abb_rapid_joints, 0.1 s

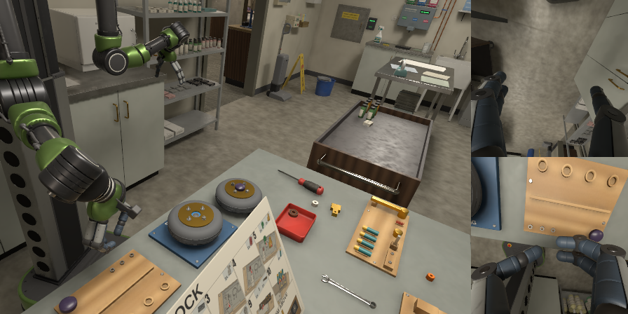R joints 35 8 86 37 -110 67, 454 -401 103, 4 -1 -100, -8 -100 1, 18, tips 0 -18 129, 12 17 131, -12 17 131. L joints 63 -8 118 -43 -111 -86, 166 549 194, 4 13 -99, -98 17 -1, 126, tips 0 75 145, 12 -74 147, -12 -74 147. Torso joints 845. Base. Camera 781 -837 648, -14 85 -50, 97 23 12
T_ROB_R: MoveAbsJ [34.8,8.4,85.6,37.2,-110.1,67.0], vmax, fine, tool0;
T_ROB_R: g_MoveTo 18.3;
T_ROB_R: Set_thumb [0.0,-18.4,129.1];
T_ROB_R: Set_index [11.5,17.3,130.9];
T_ROB_R: Set_middle [-11.5,16.6,130.6];
T_ROB_L: MoveAbsJ [63.0,-7.6,118.3,-42.7,-110.6,-85.7], vmax, fine, tool0;
T_ROB_L: g_MoveTo 126.1;
T_ROB_L: Set_thumb [0.0,75.2,145.4];
T_ROB_L: Set_index [11.5,-74.1,146.5];
T_ROB_L: Set_middle [-11.5,-74.1,146.5];
Set_torso [844.8];
Set_base [0.0,0.0,0.0];

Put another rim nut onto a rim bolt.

T_ROB_R: MoveAbsJ [35.5,11.3,74.2,30.1,-110.8,49.9], vmax, fine, tool0;
T_ROB_R: g_MoveTo 18.5;
T_ROB_R: Set_thumb [0.0,-18.7,129.3];
T_ROB_R: Set_index [11.5,17.2,131.0];
T_ROB_R: Set_middle [-11.5,16.9,130.1];
T_ROB_L: MoveAbsJ [62.9,-7.5,118.2,-42.8,-110.6,-85.6], vmax, fine, tool0;
Set_base [-0.1,0.1,0.0];
